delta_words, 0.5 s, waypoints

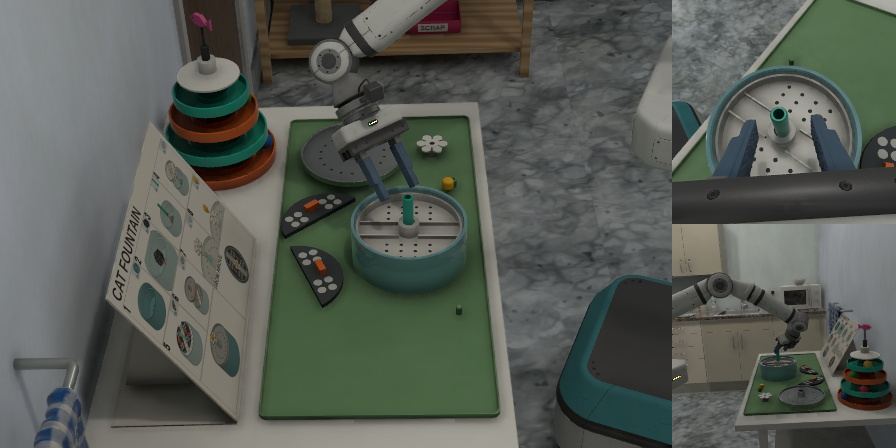R 41 1100 1416, 42 70 -59, -82 0 -58, 48. Camera 1241, -3 64 77, 100 5 0

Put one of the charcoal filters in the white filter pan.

R left 24 up 10 near 5 tipaway 9 ccw 17 tipleft 9
